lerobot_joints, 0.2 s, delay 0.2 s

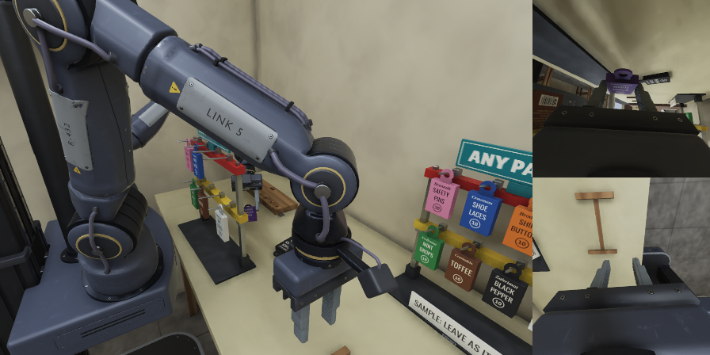R joints 22 6 -27 102 -12 58 -136, 292 -509 224, 0 0 -100, -100 -5 0, 40. L joints 14 55 16 89 9 56 61, 460 64 89, -28 -64 -71, 92 -40 0, 50. Torso joints 511. Base. Camera 100 -724 559, 45 81 -38, 87 -49 -2
{"right_j1.pos": 21.7, "right_j2.pos": 6.2, "right_j3.pos": -26.7, "right_j4.pos": 101.8, "right_j5.pos": -12.1, "right_j6.pos": 58.0, "right_j7.pos": -135.9, "right_grip.pos": 37, "left_j1.pos": 13.9, "left_j2.pos": 54.9, "left_j3.pos": 16.2, "left_j4.pos": 88.9, "left_j5.pos": 8.9, "left_j6.pos": 55.6, "left_j7.pos": 61.1, "left_grip.pos": 46, "t1.pos": 510.8, "forward.pos": 0.0, "left.pos": 0.0, "turn_left.pos": 0.0}

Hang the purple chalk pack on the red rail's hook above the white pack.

{"right_j1.pos": 22.1, "right_j2.pos": 6.5, "right_j3.pos": -26.4, "right_j4.pos": 101.9, "right_j5.pos": -12.0, "right_j6.pos": 57.6, "right_j7.pos": -136.0, "right_grip.pos": 37, "left_j1.pos": 14.4, "left_j2.pos": 55.3, "left_j3.pos": 16.8, "left_j4.pos": 88.8, "left_j5.pos": 8.1, "left_j6.pos": 55.4, "left_j7.pos": 61.5, "left_grip.pos": 42, "t1.pos": 543.7, "forward.pos": 0.0, "left.pos": -0.1, "turn_left.pos": 0.0}
